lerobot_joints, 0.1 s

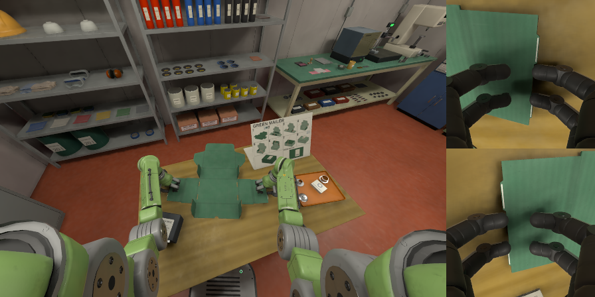R joints 9 -9 51 49 153 112 44, 494 -223 15, 0 17 -99, 0 99 17, 21, tips 18 -20 132, 18 17 131, -18 17 131, -18 -20 132. L joints 20 5 25 66 52 -123 -67, 492 306 15, 0 -17 -99, 0 99 -17, 21, tips 18 19 131, 18 -18 130, -18 -18 130, -18 19 131. Torso joints 798. Base. Camera 111 2 822, 65 1 -76, 2 -100 0
{"right_j1.pos": 9.5, "right_j2.pos": -9.0, "right_j3.pos": 50.7, "right_j4.pos": 48.8, "right_j5.pos": 153.0, "right_j6.pos": 112.3, "right_j7.pos": 43.9, "right_grip.pos": 17, "right_thumb_x.pos": 18.4, "right_thumb_y.pos": -19.6, "right_thumb_z.pos": 131.7, "right_index_x.pos": 18.4, "right_index_y.pos": 17.5, "right_index_z.pos": 130.8, "right_middle_x.pos": -18.4, "right_middle_y.pos": 17.4, "right_middle_z.pos": 130.7, "right_ring_x.pos": -18.4, "right_ring_y.pos": -19.6, "right_ring_z.pos": 131.6, "left_j1.pos": 20.3, "left_j2.pos": 5.0, "left_j3.pos": 24.5, "left_j4.pos": 66.5, "left_j5.pos": 52.0, "left_j6.pos": -122.8, "left_j7.pos": -66.6, "left_grip.pos": 17, "left_thumb_x.pos": 18.4, "left_thumb_y.pos": 18.7, "left_thumb_z.pos": 131.2, "left_index_x.pos": 18.4, "left_index_y.pos": -18.1, "left_index_z.pos": 130.3, "left_middle_x.pos": -18.4, "left_middle_y.pos": -18.2, "left_middle_z.pos": 130.3, "left_ring_x.pos": -18.4, "left_ring_y.pos": 18.6, "left_ring_z.pos": 131.2, "t1.pos": 798.2, "forward.pos": 0.0, "left.pos": 0.0, "turn_left.pos": 0.0}

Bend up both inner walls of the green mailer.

{"right_j1.pos": 8.4, "right_j2.pos": -10.1, "right_j3.pos": 52.4, "right_j4.pos": 49.8, "right_j5.pos": 152.1, "right_j6.pos": 114.7, "right_j7.pos": 44.0, "right_grip.pos": 5, "right_thumb_x.pos": 18.4, "right_thumb_y.pos": -14.6, "right_thumb_z.pos": 128.7, "right_index_x.pos": 18.4, "right_index_y.pos": 18.1, "right_index_z.pos": 130.8, "right_middle_x.pos": -18.4, "right_middle_y.pos": 18.1, "right_middle_z.pos": 130.8, "right_ring_x.pos": -18.4, "right_ring_y.pos": -14.6, "right_ring_z.pos": 128.6, "left_j1.pos": 19.3, "left_j2.pos": 3.5, "left_j3.pos": 26.7, "left_j4.pos": 67.5, "left_j5.pos": 53.9, "left_j6.pos": -125.5, "left_j7.pos": -63.6, "left_grip.pos": 5, "left_thumb_x.pos": 18.4, "left_thumb_y.pos": 14.9, "left_thumb_z.pos": 129.5, "left_index_x.pos": 18.4, "left_index_y.pos": -18.4, "left_index_z.pos": 130.4, "left_middle_x.pos": -18.4, "left_middle_y.pos": -18.4, "left_middle_z.pos": 130.4, "left_ring_x.pos": -18.4, "left_ring_y.pos": 14.8, "left_ring_z.pos": 129.5, "t1.pos": 798.2, "forward.pos": 0.1, "left.pos": 0.0, "turn_left.pos": 0.0}
